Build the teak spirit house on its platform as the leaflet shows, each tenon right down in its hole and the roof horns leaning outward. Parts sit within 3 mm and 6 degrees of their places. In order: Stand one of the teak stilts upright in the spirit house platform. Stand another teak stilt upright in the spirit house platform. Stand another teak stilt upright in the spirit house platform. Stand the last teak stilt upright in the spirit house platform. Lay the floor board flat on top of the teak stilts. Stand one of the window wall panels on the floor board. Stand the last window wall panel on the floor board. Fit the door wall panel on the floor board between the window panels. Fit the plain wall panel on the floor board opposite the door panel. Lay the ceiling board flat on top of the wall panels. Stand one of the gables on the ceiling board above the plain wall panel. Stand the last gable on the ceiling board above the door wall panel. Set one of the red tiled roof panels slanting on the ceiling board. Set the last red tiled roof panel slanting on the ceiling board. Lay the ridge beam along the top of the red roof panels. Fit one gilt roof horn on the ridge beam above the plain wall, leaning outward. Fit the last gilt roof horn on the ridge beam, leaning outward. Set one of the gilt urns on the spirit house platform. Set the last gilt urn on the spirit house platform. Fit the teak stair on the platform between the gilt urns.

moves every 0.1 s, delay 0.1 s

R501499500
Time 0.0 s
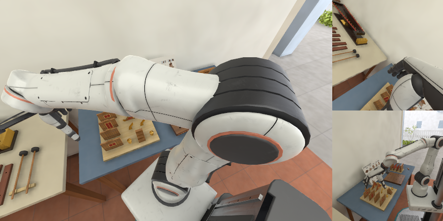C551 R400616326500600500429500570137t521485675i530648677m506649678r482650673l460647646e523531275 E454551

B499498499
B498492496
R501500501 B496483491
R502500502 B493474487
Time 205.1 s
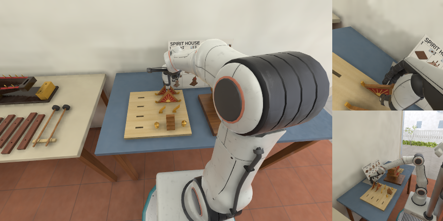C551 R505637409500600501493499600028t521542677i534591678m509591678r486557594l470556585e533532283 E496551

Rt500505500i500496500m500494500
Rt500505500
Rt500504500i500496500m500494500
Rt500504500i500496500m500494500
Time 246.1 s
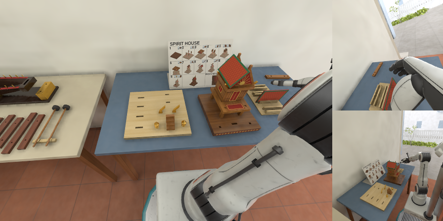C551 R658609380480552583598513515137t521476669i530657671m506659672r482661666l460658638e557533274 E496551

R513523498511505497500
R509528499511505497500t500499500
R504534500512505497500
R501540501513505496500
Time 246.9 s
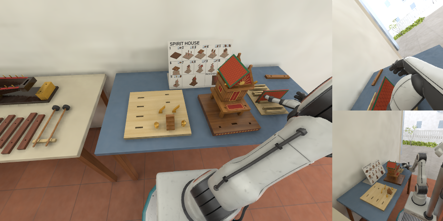C551 R664634382493527596600500507137t521473669i530660670m506660671r482661666l460658638e577542285 E496551

R499501500
hold
hold
R498501510
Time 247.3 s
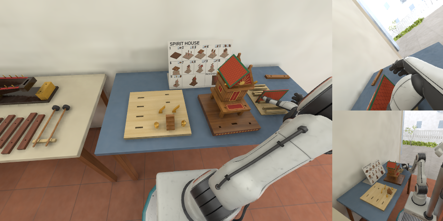C551 R664635383493526596600501507137t521473669i530660670m506660671r482661666l460658638e578543286 E496551

R497504521
R497506528
R497507528
R500505522
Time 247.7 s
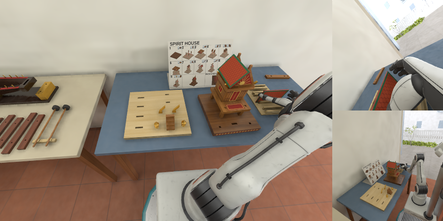C551 R663638395493526596600501507137t521473669i530660670m506660671r482661666l460658638e580546291 E496551

R503503515
R502500507
hold
R499499499
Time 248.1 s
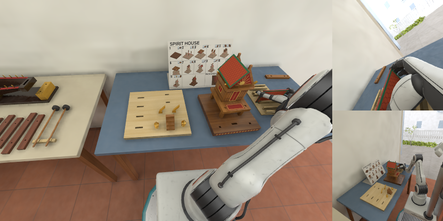C551 R664638398493526596600501507137t521473669i530660670m506660671r482661666l460658638e581547294 E496551

hold
Ri501496502m500496503r500497503
Ri501491503m499490502r499491503
Ri502491503r497490503
Ri502490503m498490502r496490503
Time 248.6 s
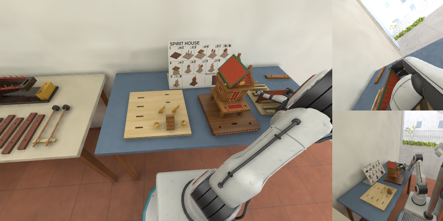C551 R664638398493526596600501507137t521473669i531653672m505653673r481655669l460658638e581547294 E496551

Ri502490503m499492502r497490502
Ri501490502m499492502r499490502
Ri500490502m500492501r500490502l501500500
Ri499490502m500493501r500490501
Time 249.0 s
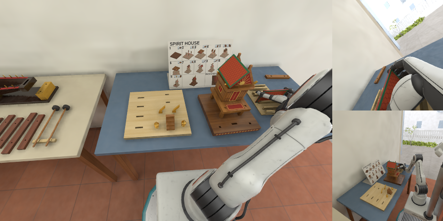C551 R664638398493526596600501507137t521472668i533642675m504643676r479643671l459658638e581547294 E496551

Ri499490501m500493501r500490501
Ri499490502m500494502r500490501
Ri499490501m500494501r500490501
Ri500490501m501493501r500490501
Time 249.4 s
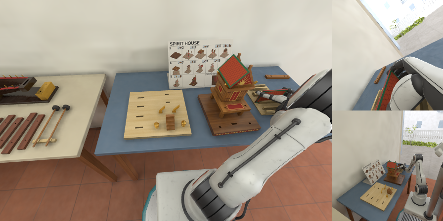C551 R664638398493526596600500507137t522469667i532636676m504634677r479637672l459658639e581547294 E496551

hold
R499498499
R499494499
R500488499
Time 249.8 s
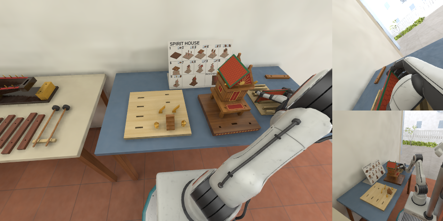C551 R664638397493526596600501507137t523468667i532633676m505628678r479635672l459658639e580547294 E496551

R500483499
R499481499
R499481500
R499484500
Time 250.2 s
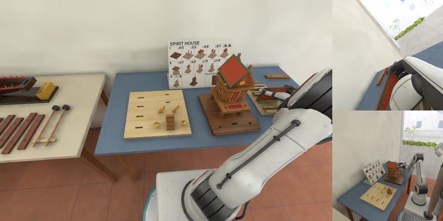C551 R664631397493526596600501507137t523468667i532633676m505628678r479633673l459658639e577544291 E496551

R499490500
hold
hold
hold
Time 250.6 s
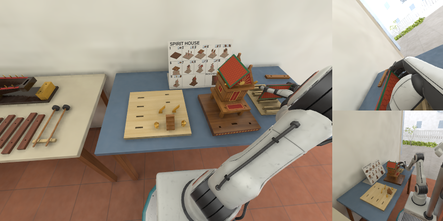C551 R664628398493526596600501507137t523468667i532633676m505628678r479633673l459658639e576543290 E496551

R498487499499496499500
R496475499498491497500
R490466498497486495500
R483463498496482495500
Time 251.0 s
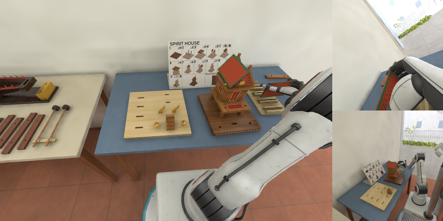C551 R661620397483529594598497519137t523468667i532633676m505628678r479633673l459658639e573541287 E496551

R477463497495479494500
R472466497495477493500
R469469497495474492500
R466470498494472492500
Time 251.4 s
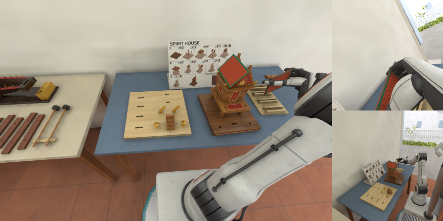C551 R649606396457538582586490550137t523468667i532633676m505628678r479633673l459658639e571538282 E496551

R467474497494473493500
R469478497495475493500
R472482498496478494500
R473484499496479495500
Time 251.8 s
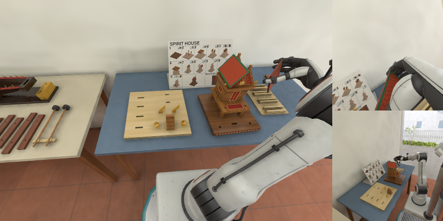C551 R633597394435551556559488580137t523468667i532633676m505628678r479633673l459658639e572539283 E496551

R474485499496480495500
R473484499496480495500
R469483500496479495500
R465481500496477494500
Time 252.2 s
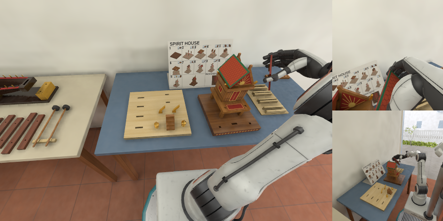C551 R622592393427559534535490593137t523468667i532633676m505628678r479633673l459658639e574541286 E496551

R463480500496477494500
R460479499495477494500
R458480499495478495500
R459483498496480496500
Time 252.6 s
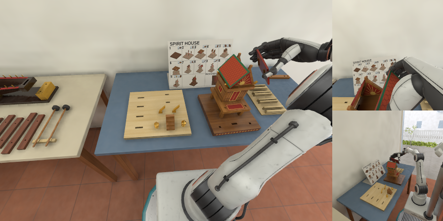C551 R603583391427568502499496600137t523468667i532633676m505628678r479633673l459658639e573542291 E496551

R467494498497486497500
R476504498499492498500
R487506498500496500500
hold
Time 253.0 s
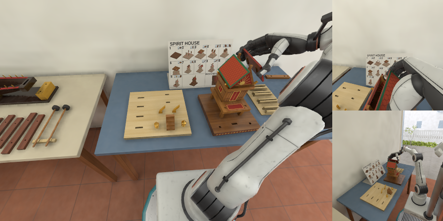C551 R595584390429570493488498599137t523468667i532633676m505628678r479633673l459658639e571542293 E496551

hold
hold
R498501499
R497503499
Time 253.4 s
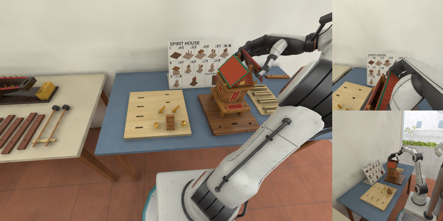C551 R595585390429570493488498599137t523468667i532633676m505628678r479633673l459658639e571542293 E496551

R497504499
R497504499
R497503499
R496503498
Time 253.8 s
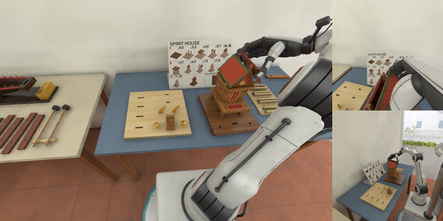C551 R594587390429570493488498599137t523468667i532633676m505628678r479633673l459658639e570542293 E496551

R496503498
R496502499
R497503499
R497503499
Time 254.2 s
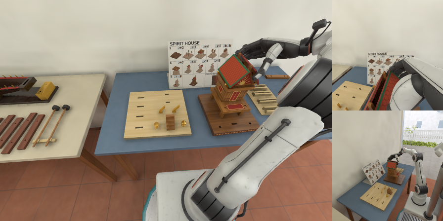C551 R593589390429570493488498599137t523468667i532633676m505628678r479633673l459658639e570541292 E496551

R497503499
R498503499
R499503499
R499499499
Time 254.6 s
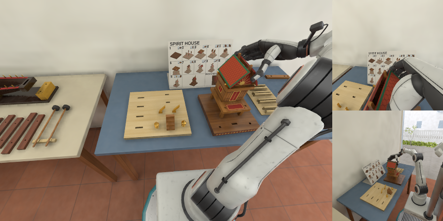C551 R592590390429570492488498599137t524468667i532633676m505628678r479633673l459658639e569541292 E496551

R499498499
hold
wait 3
R500500499t499503502i500495501m500496501r500496500
R500501499t500501500i500499500m500499500r500499500l501500500
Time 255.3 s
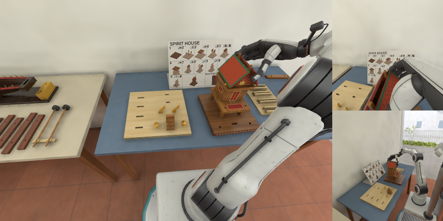C551 R592589390429570493488498599137t523467667i532633676m505627678r479633673l459658639e569541292 E496551

R499500499t500500499i500501500m500502500r500501500l500501499
R499499499t497500499i500501500m500504499r500502500l500502499
Rt497498498i500501500m500504499r500502500l500503498
Rt499498498i500501500m500504500r500502500l500504497
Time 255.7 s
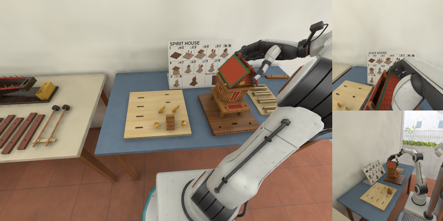C551 R592589390429570492488499599137t523464664i532636676m505630678r479636672l459659638e569541292 E496551

Rt499496497i499505501m500510501r500506500l501505496
Rt498491494i498512501m500520500r501517498l500509491
Rt498488485i498526493m500528492r502518495l499513487
R500498499t499487487i498521489m501526487r502519491l497516482
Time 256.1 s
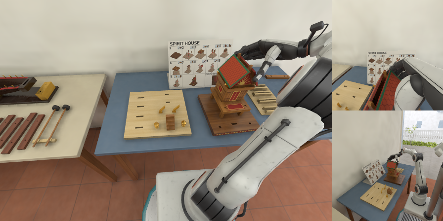C551 R592590390429570493488498599137t520455657i531652675m505651676r481651670l459667631e569541292 E496551

R505492499t501492491i499519486m501522484r502519488l497512486
R510486500i500514488m500511489r501519486l498507491
R514482500t501499499i500511490m500511491
R515482501i500507494r500508493
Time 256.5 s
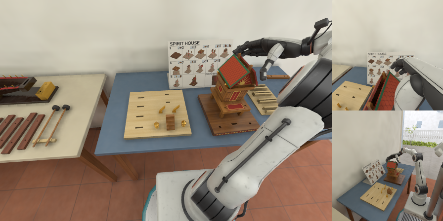C551 R595586390429570493488498599137t521447649i530672660m506671661r482672656l456678618e572543294 E496551

R516485509500500497500i500503497
R515490520500501493500
R512501535501502487500
R509512547501503481500l500499501
